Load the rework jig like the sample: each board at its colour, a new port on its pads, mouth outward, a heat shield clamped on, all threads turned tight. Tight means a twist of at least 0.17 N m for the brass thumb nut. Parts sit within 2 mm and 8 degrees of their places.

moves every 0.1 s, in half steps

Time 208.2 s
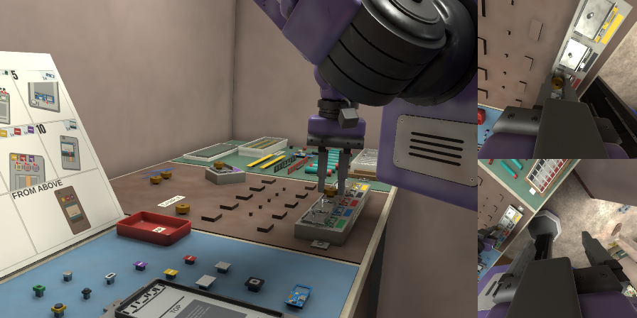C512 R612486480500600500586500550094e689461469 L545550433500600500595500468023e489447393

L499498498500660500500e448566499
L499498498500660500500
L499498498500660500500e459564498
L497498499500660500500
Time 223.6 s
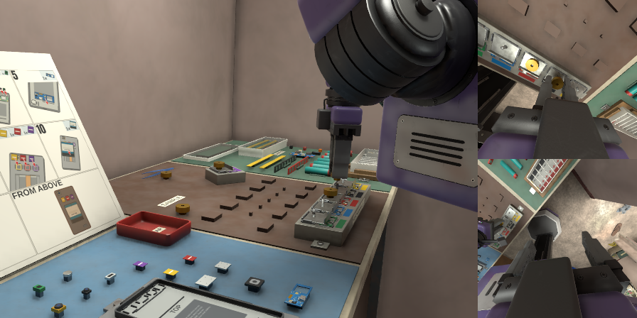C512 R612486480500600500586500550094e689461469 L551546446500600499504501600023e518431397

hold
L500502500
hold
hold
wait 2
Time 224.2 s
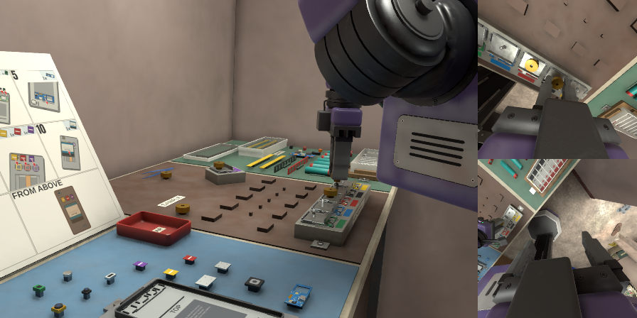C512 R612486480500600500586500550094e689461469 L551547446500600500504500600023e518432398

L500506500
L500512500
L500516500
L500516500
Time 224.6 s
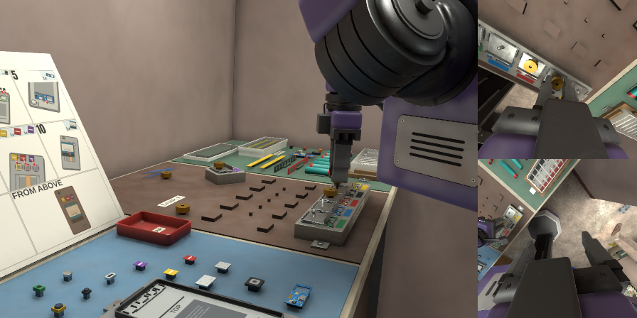C512 R612486480500600500586500550094e689461469 L551548446500600500504500600023e518432399

L500514500
L500510500
L500506500
L500504500
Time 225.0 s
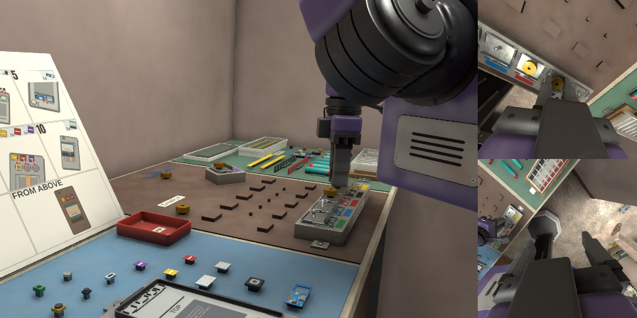C512 R612486480500600500586500550094e689461469 L552550446500600499504500600023e519433400

hold
hold
L499502498502548499500e470514504
L499502498502598499500
L499502498502640499500e420542509
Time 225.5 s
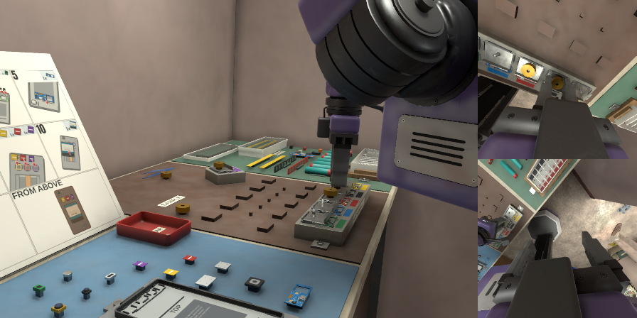C512 R612486480500600500586500550094e689461469 L552550446500600500515500599023e516434400

L497502499502656499500
L497500499502662499500e412560508
L497500499500664500500
L497500499500664500500e420568506
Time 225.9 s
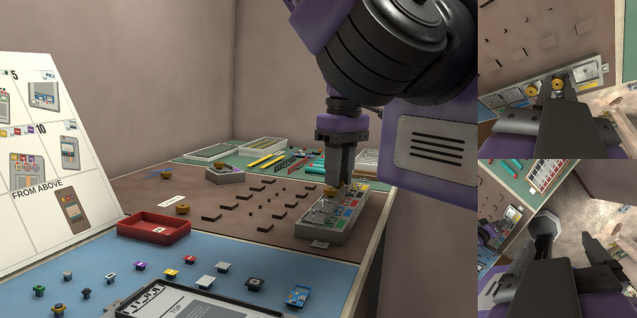C512 R612486480500600500586500550094e689462469 L551550446500600500589500546023e503442402

L497500499500664500500
L497500499500662500500e433572505
L498500501500662500500
L498500501500662500500e448570504
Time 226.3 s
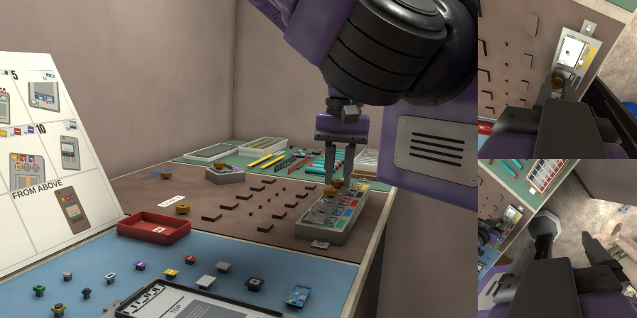C512 R612486480500600500586500550094e689461469 L551550446500600500591500460023e493453403

L498500501500662500500
L498500501500662500500e458566501
L498500501500662500500
L498500501500662500500e466566499
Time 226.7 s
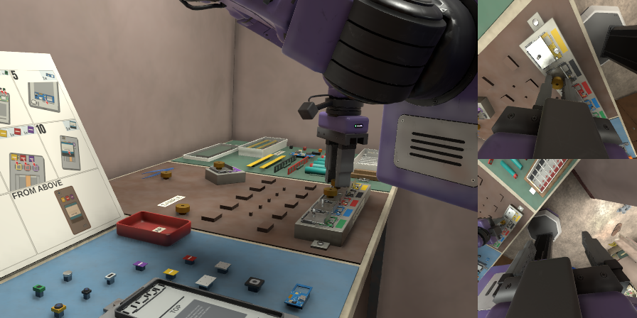C512 R612486480500600500586500550094e689461469 L551550446500600500526500403023e486463403

L498500501500664500500
L498500501500662500500e475562499
L498500501500662500500
L500500500500662500500e481558498
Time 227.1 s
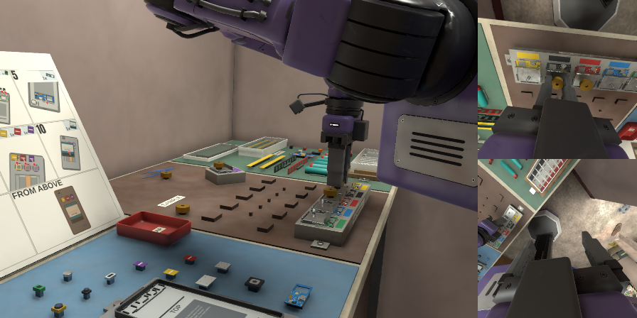C512 R612486480500600500586500550094e689461469 L551550446500600500451500413023e482473404

L500500500500664500500
L500500500500664500500e486562498
L500500500500662500500
L500500500500662500500e493558499
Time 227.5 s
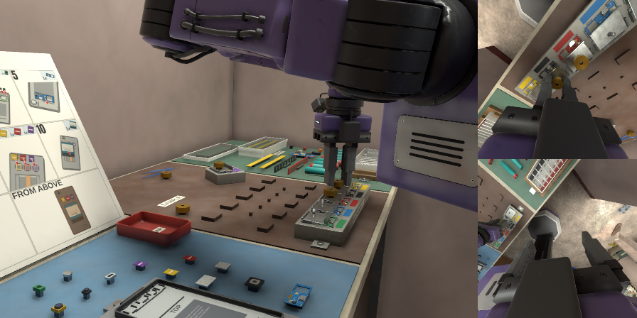C512 R612486480500600500586500550094e689461469 L551550446500600500400500495023e480482403

L500500500500654500500
L499500498500614500500
hold
hold
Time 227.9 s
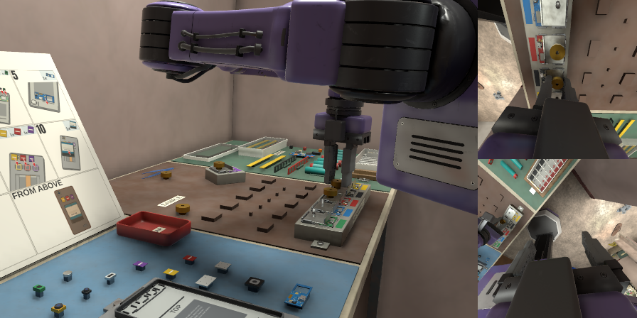C512 R612486480500600500586500550094e689462469 L551550446500600500420500559023e480488403

L497500499500508500500
hold
hold
hold
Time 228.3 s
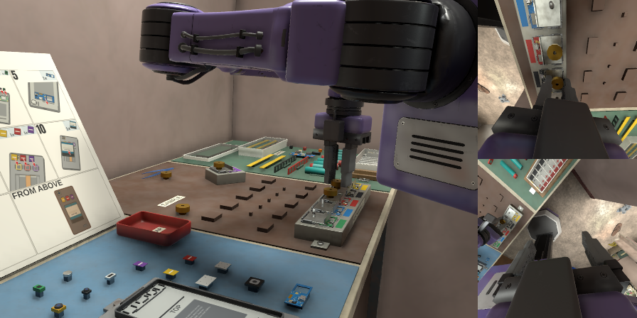C512 R612486480500600500586500550094e689462469 L551550446500600500422500563023e479488403

L498500501500500500513
hold
hold
L502500499
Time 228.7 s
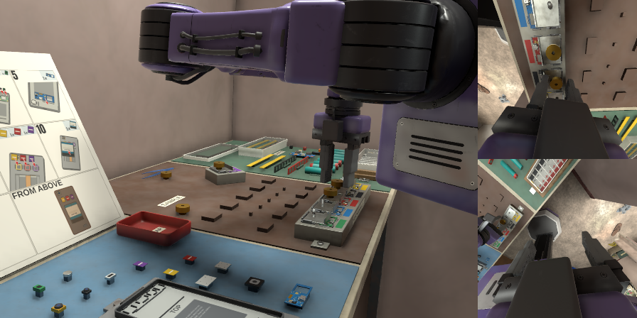C512 R612486480500600500586500550094e689462469 L551550446500600500422500563036e479488403

L502498499500472500500e500494500
L501496497500426500500
L499496498500382500500e502460499
L499496498500356500500
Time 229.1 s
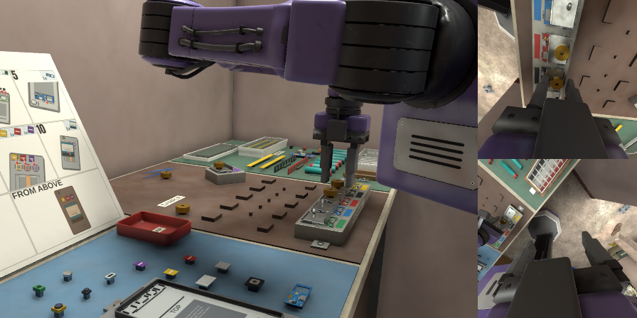C512 R612486480500600500586500550094e689462469 L551550446500600500407500537036e480485403

L499498498500346500500e507450501
L500498500500344500500
L500500500500342500500e513452503
L500500500500342500500
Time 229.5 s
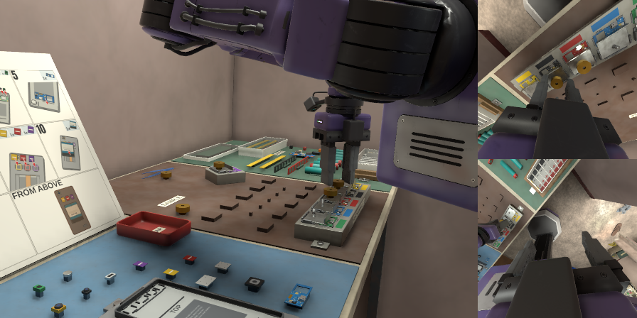C512 R612486480500600500586500551094e689461469 L551549446500600500411500455036e481477403

L500500500500340500500e513446498
L500500500500340500500
L500500500499340498500e519444497
L500498500499340498500
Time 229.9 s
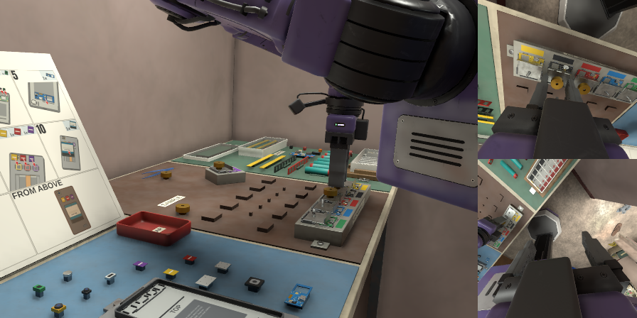C512 R612486480500600500586500550094e689461469 L551550446500600500467500406036e484468403

L500498500499342498500e525442496
L500498500500342500500
L500500500498342501500e536442500
L499500498498340501500
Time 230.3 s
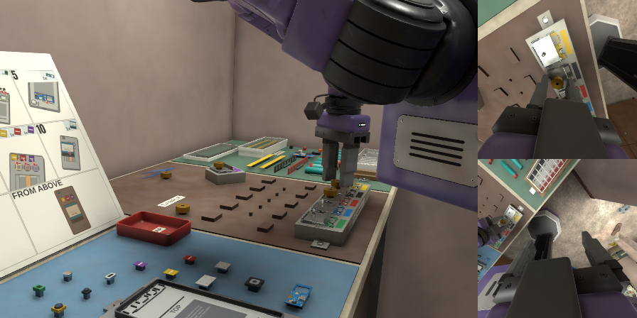C512 R612486480500600500586500550094e689461469 L551549446500600500560500420036e489458403

L500500500500340500500e543442496
L498500501500340500500
L500500500500342500500e553440494
L498498501500342500500
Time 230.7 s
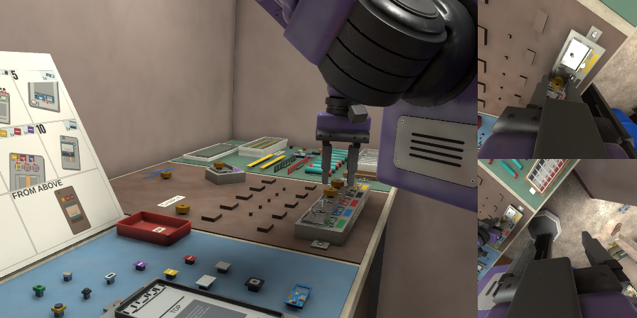C512 R612486480500600500586500550094e689461469 L551550446500600500600500495036e497448402

L500498500500342500500e563440493
L500498500500340500500
L500500500500340500500e573444490
L498500501502340499500
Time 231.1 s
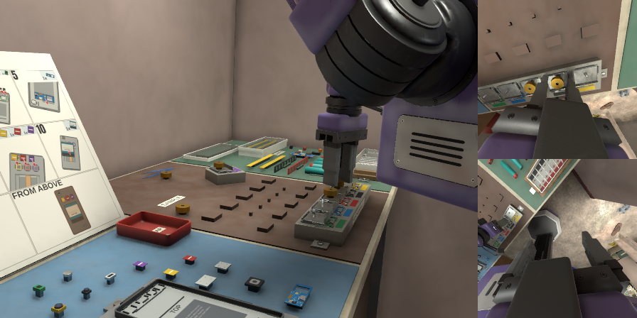C512 R612486480500600500586500550094e689461469 L551549446500600500568500573036e508438401

L498500501502368499500
L498500501502414499500
L500500500500458500476
hold
